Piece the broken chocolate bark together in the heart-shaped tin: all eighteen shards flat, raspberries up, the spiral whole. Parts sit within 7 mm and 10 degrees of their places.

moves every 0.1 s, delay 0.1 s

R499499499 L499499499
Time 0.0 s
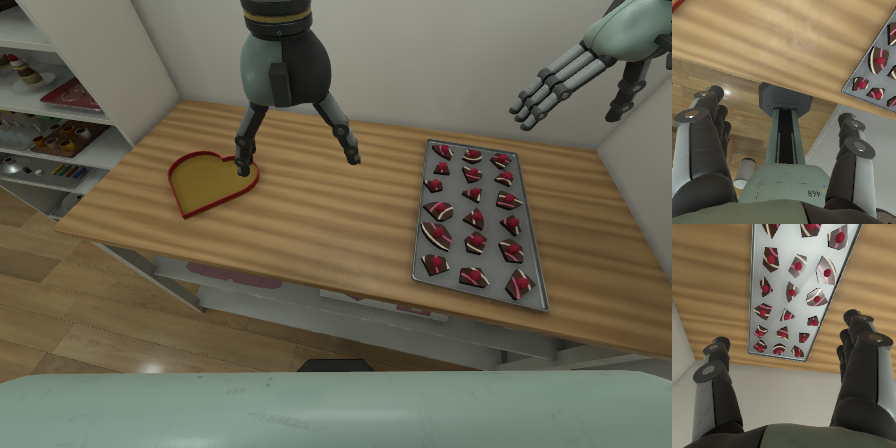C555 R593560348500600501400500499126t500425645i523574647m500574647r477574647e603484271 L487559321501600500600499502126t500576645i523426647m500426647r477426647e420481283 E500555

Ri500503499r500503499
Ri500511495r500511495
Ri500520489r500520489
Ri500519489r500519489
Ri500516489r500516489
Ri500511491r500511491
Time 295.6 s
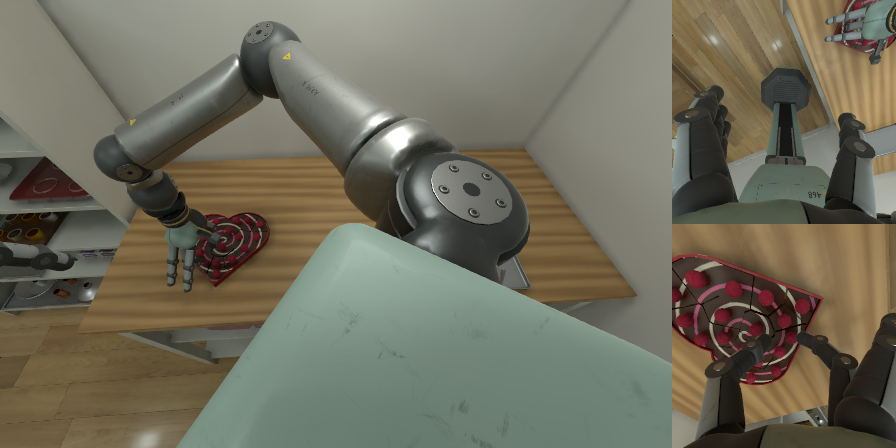C555 R415644331500600500468500405031t500475645i523602630m500524647r477602630e477543357 L417560266500600501549499587126t500576645i523426647m500426647r477426647e415482189 E440554

R521449513t500487500m500512500e524460504
R528465517t500487500m500512500r500502498e530475509
R532482520t500487500m500512500
R529496518t500488500m500511500
R523500515t500488500m500511500
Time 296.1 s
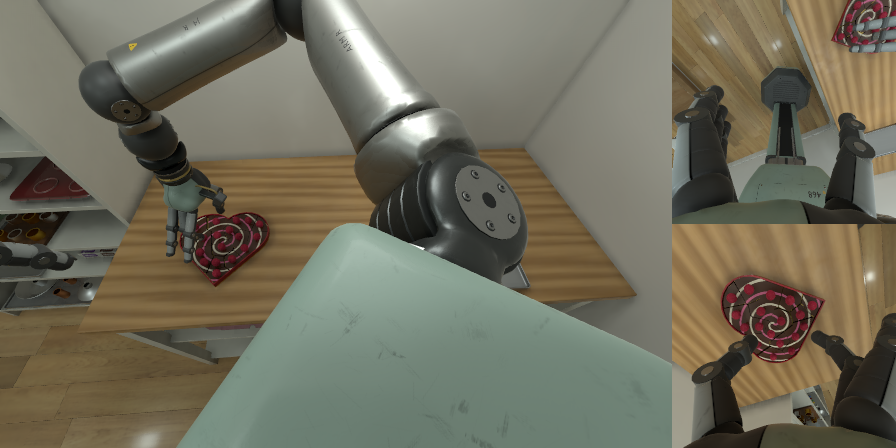C555 R426622339500600500468500405066t500458645i523602630m500542647r477601631e492526362 L417560266500600501549499587126t500576645i523426647m500426647r477426647e414482189 E440554

R515500509t500488499m500511499
R509499505t500487499m500512499
R505499501t500486500m500512500
Rt500488500m500512500
Rt500487500m500511500
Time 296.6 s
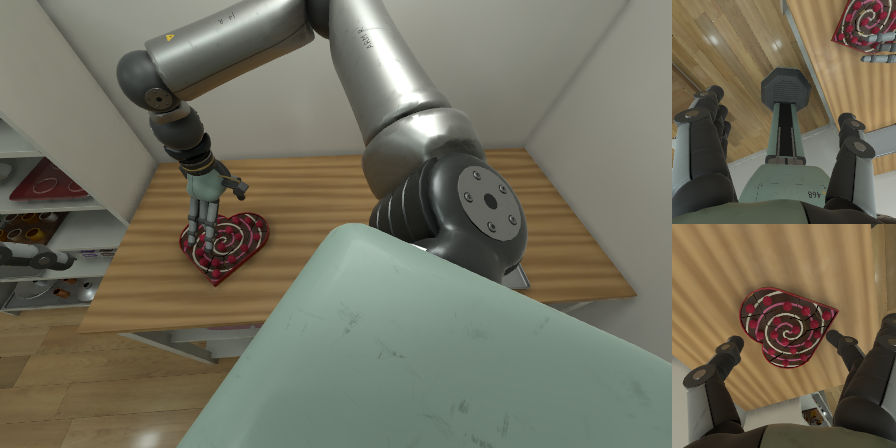C555 R433622345500600500468500405102t500440645i523602630m500559647r477601631e500527365 L417560266500600500549499587126t500576645i523426647m500426647r477426647e414482189 E440554

Rt500490500m500511500
Rm500507500
Rt500495500
hold
hold
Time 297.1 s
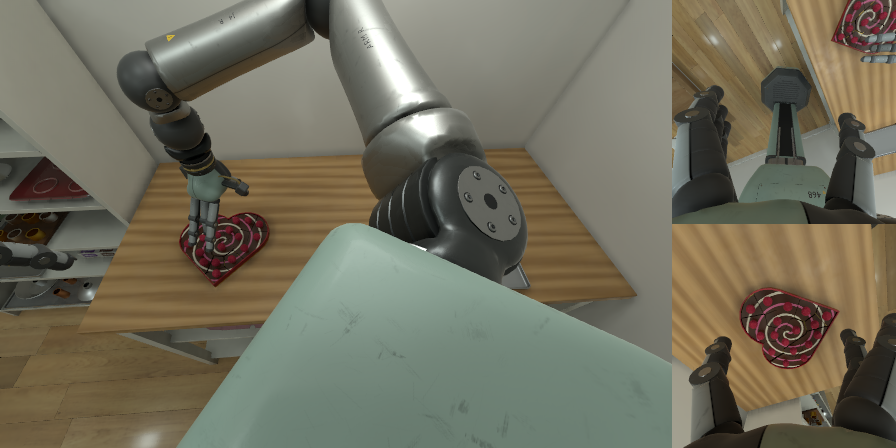C555 R434622345500600500468500405126t500426645i523602630m500574647r477601631e500527365 L417560266500600500549499587126t500576645i523426647m500426647r477426647e414482189 E440554

hold
hold
hold
hold
hold
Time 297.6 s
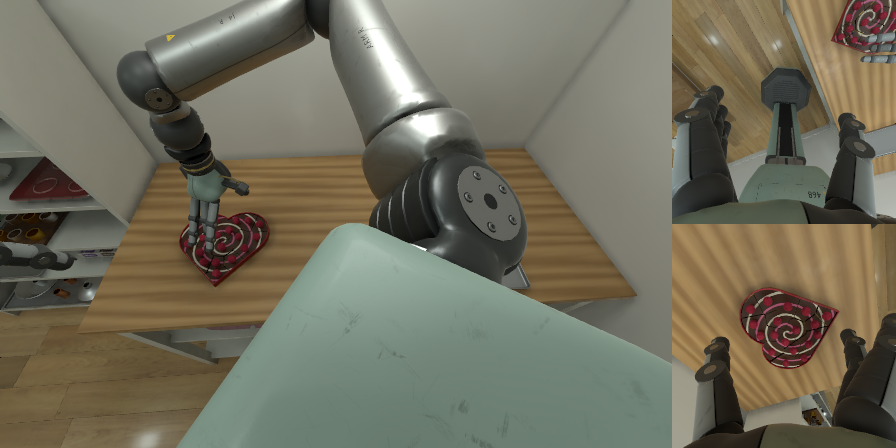C555 R434622345500600500468500405126t500424645i523602630m500574647r477601631e500527365 L417560266500600500549499587126t500576645i523426647m500426647r477426647e414482189 E440554

hold
hold
hold
hold
hold
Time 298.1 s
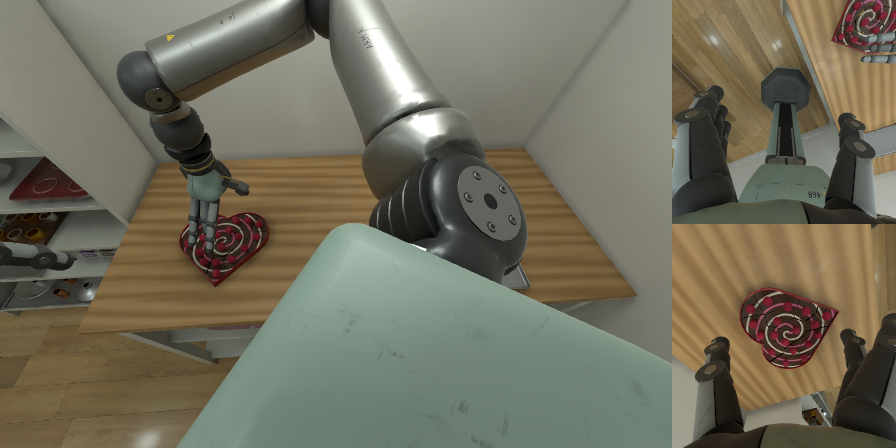C555 R434622345500600500468500405126t500424645i523602630m500574647r477601630e500527365 L417560266500600500549499587126t500576645i523426647m500426647r477426647e414482189 E440554

done
